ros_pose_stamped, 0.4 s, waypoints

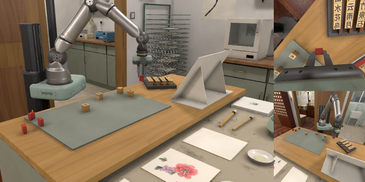R 553 76 108, 0 0 -100, 93 36 0, 27. Base. Camera 835 -1341 468, -21 93 -30, 98 22 1
pose: {position: {x: 0.5527, y: 0.0759, z: 0.1075}, orientation: {x: 0.567, y: 0.824, z: -0.001, w: 0.000}}
gripper: {position: 0.0269}
base: {forward: 0.0000, left: 0.0000, turn_left: 0.000}

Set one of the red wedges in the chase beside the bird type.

pose: {position: {x: 0.5984, y: 0.1507, z: 0.1055}, orientation: {x: 0.554, y: 0.833, z: 0.001, w: 0.003}}
gripper: {position: 0.0000}
base: {forward: -0.0001, left: -0.0002, turn_left: 0.000}
